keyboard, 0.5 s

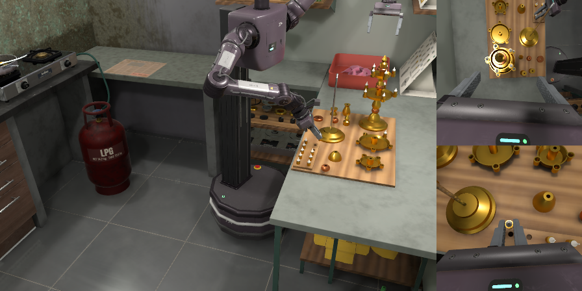R 415 911 1579, 61 79 -8, -14 0 -99, 14. L 723 527 1831, -16 93 -32, -89 0 46, 110. Base. Camera 1763, -2 51 86, 100 4 0

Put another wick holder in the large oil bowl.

R> d107 r30 s16 e1 x14 L> d1
